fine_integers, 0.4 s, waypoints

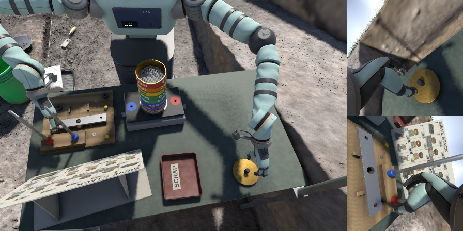R 529 -334 827, 22 -29 -93, 78 62 -1, 55, tips 13 6 104, 17 74 105, 4 73 105. L 711 425 812, -1 0 -100, -95 -31 1, 45, tips 13 -10 105, 18 -69 105, 4 -67 105. Base. Camera 900 89 1587, -46 6 -89, 4 100 4
52897,-33367,82720,12207,25215,-2354,5525,1252,550,10447,1749,7359,10500,358,7311,10520,71132,42487,81159,25416,-18411,-126,4514,1277,-1024,10473,1760,-6866,10540,363,-6730,10538,0,0,0

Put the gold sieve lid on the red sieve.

52881,-33365,82701,12210,25220,-2343,5518,1258,520,10447,1746,7378,10500,360,7256,10524,71465,42849,78486,25468,-18421,-86,3880,1278,-1468,10477,1760,-6566,10540,363,-6530,10538,2,13,1
